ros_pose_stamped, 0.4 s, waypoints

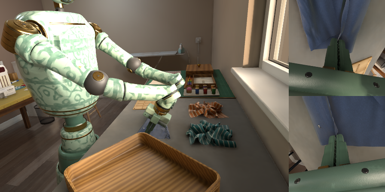R 448 -74 25, -50 1 -87, 86 -3 -50, 1. L 449 129 24, -51 2 -86, -86 2 51, 2. Base. Camera 670 -792 454, -28 90 -33, 96 27 -8
right_pose: {position: {x: 0.4485, y: -0.0742, z: 0.0249}, orientation: {x: -0.694, y: -0.672, z: 0.183, w: 0.184}}
right_gripper: {position: 0.0014}
left_pose: {position: {x: 0.4490, y: 0.1288, z: 0.0244}, orientation: {x: 0.674, y: -0.690, z: -0.190, w: 0.182}}
left_gripper: {position: 0.0016}
base: {forward: 0.0000, left: 0.0000, turn_left: 0.000}

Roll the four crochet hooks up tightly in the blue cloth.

right_pose: {position: {x: 0.4517, y: -0.0750, z: 0.0207}, orientation: {x: -0.695, y: -0.672, z: 0.181, w: 0.181}}
right_gripper: {position: 0.0008}
left_pose: {position: {x: 0.4506, y: 0.1285, z: 0.0212}, orientation: {x: 0.674, y: -0.690, z: -0.190, w: 0.182}}
left_gripper: {position: 0.0000}
base: {forward: 0.0000, left: -0.0001, turn_left: 0.000}
